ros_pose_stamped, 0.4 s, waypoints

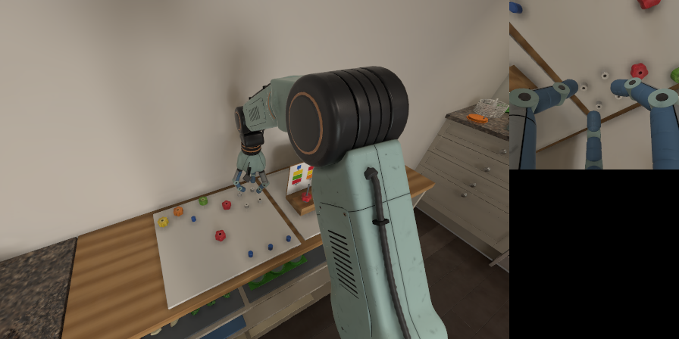R 522 -60 154, 1 0 -100, 90 44 1, 43, tips 0 -30 147, 26 15 146, -26 14 147. Base. Head -27 39. Camera 46 171 662, 69 -35 -63, -45 -89 0
pose: {position: {x: 0.5217, y: -0.0600, z: 0.1544}, orientation: {x: 0.529, y: 0.849, z: 0.001, w: 0.005}}
gripper: {position: 0.0435}
thumb: {thumb_x: 0.0000, thumb_y: -0.0296, thumb_z: 0.1468}
index: {index_x: 0.0259, index_y: 0.0154, index_z: 0.1461}
middle: {middle_x: -0.0257, middle_y: 0.0145, middle_z: 0.1467}
base: {forward: 0.0000, left: 0.0000, turn_left: 0.000}
head: {pan: -0.472, tilt: 0.688}

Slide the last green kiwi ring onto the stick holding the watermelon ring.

pose: {position: {x: 0.6146, y: 0.0520, z: 0.1070}, orientation: {x: 0.645, y: 0.764, z: 0.011, w: 0.010}}
gripper: {position: 0.0432}
index: {index_x: 0.0259, index_y: 0.0155, index_z: 0.1461}
middle: {middle_x: -0.0255, middle_y: 0.0145, middle_z: 0.1468}
base: {forward: 0.0000, left: 0.0001, turn_left: 0.000}
